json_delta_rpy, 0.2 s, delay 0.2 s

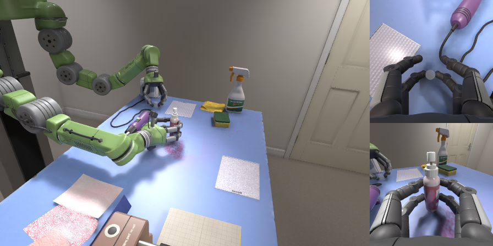R 762 -31 55, 34 93 -11, 94 -34 1, 25, tips 18 -20 145, 18 21 146, -18 21 146, -18 -20 146. L 605 188 29, 31 -48 -82, -84 -55 0, 36, tips 18 26 147, 18 -26 146, -18 -17 145, -18 15 144. Camera 960 -719 465, -19 85 -48, 96 26 7

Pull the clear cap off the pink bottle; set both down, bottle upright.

{"right": {"position": {"x": -0.3, "y": -1.4, "z": 0.0}, "grip": 0.22, "thumb": {"thumb_x": 0.0, "thumb_y": -3.2, "thumb_z": 0.2}, "index": {"index_x": 0.0, "index_y": 2.1, "index_z": 0.1}, "middle": {"middle_x": 0.0, "middle_y": 2.2, "middle_z": 0.1}, "ring": {"ring_x": 0.0, "ring_y": -2.2, "ring_z": 0.1}}, "left": {"grip": 0.31, "thumb": {"thumb_x": 0.0, "thumb_y": 1.8, "thumb_z": 0.0}, "index": {"index_x": 0.0, "index_y": -1.7, "index_z": -0.3}, "middle": {"middle_x": 0.0, "middle_y": -2.2, "middle_z": 0.1}, "ring": {"ring_x": 0.0, "ring_y": 2.2, "ring_z": 0.1}}}
